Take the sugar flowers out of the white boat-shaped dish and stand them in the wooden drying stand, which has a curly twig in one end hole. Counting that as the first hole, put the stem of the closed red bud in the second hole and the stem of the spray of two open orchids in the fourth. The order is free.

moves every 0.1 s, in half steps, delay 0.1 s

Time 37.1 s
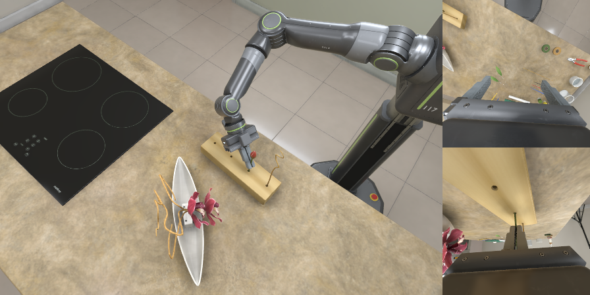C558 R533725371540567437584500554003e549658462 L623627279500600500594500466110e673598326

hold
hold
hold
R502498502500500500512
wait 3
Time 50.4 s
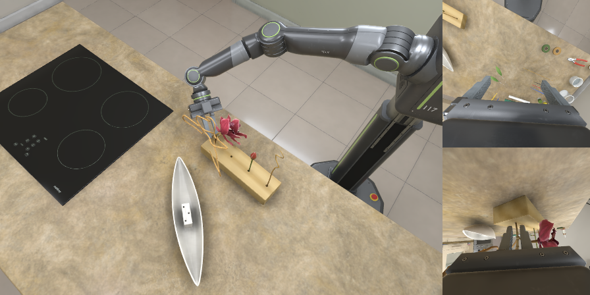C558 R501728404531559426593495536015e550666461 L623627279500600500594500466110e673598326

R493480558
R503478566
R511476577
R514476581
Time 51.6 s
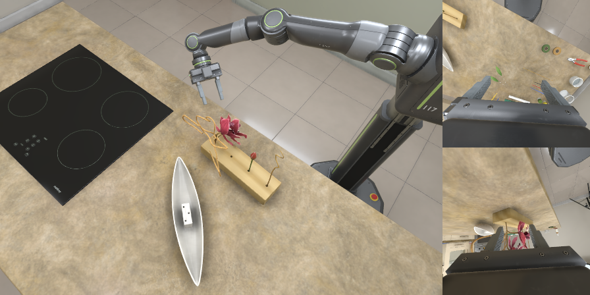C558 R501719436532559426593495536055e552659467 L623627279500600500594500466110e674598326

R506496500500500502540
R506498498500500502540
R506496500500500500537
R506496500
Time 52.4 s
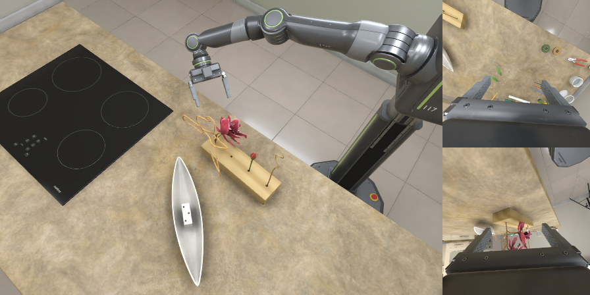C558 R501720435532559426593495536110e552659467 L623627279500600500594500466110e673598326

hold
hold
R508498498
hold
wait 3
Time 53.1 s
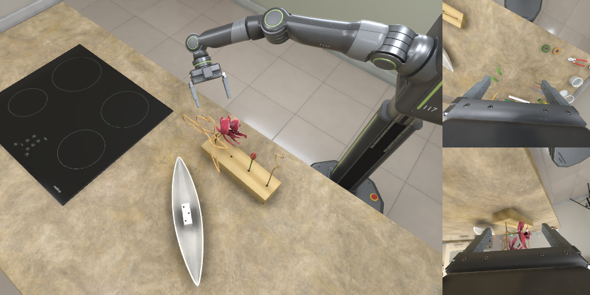C558 R501720435532559426593495536110e552659468 L623627279500600500594500466110e674598326

hold
hold
hold
hold
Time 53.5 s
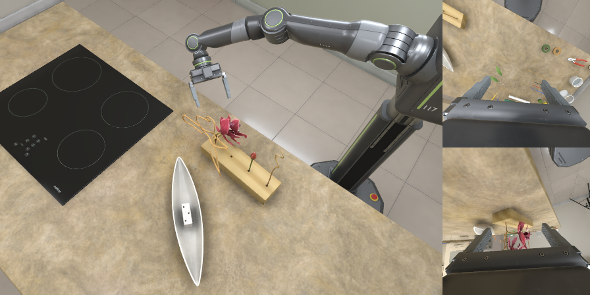C558 R501720435532559426593495536110e552659468 L623627279500600500594500466110e674598326

hold
hold
hold
hold
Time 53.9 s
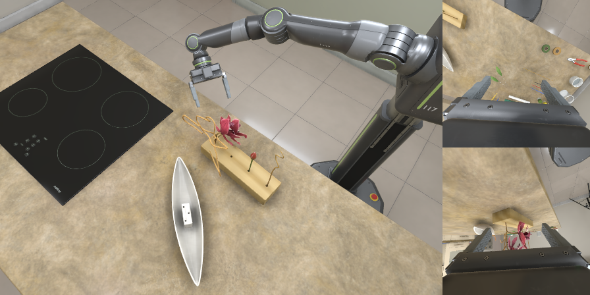C558 R501720435532559426593495536110e552659468 L623627279500600500594500466110e674598326

done
